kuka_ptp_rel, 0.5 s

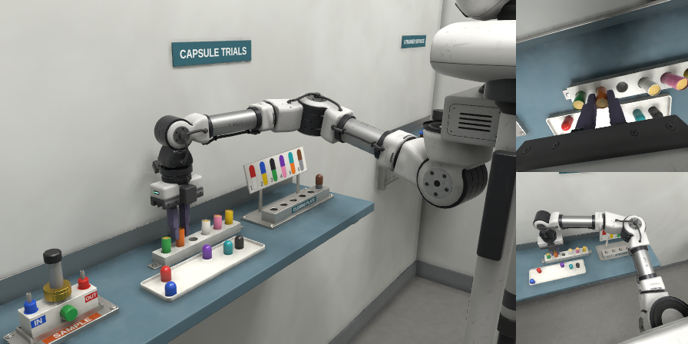R joints 10 104 -93 87 -76 88 -105, 711 313 57, 0 0 -100, 1 -100 0, 19. Torso joints 618. Base. Camera -37 940 484, 61 -74 -29, -77 -64 0

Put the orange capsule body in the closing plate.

PTP_REL {A1 9.53, A2 4.22, A3 5.97, A4 6.92, A5 4.28, A6 3.74, A7 -1.18}
GRIP(16.1)
